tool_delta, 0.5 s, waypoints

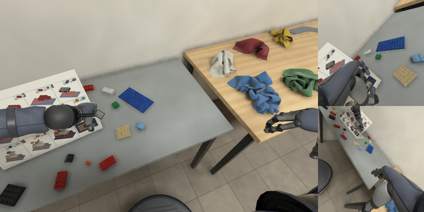R 369 395 177, 0 100 0, -74 0 67, 96, tips 15 -12 123, 21 106 124, 4 106 125, -13 107 122, -28 104 102. L -273 547 335, 0 100 0, 8 0 -100, 22, tips 17 -21 107, 17 -73 107, 6 -44 74, -10 -40 66, -22 -39 59. Base. Camera 666, 0 79 61, 100 0 0

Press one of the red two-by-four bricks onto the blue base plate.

R500500500500500500500t500500500i500500500m500500500r500500500l500500500 L413584504499500503499t500500500i500500500m500500500r500500500l500500500 B500500500
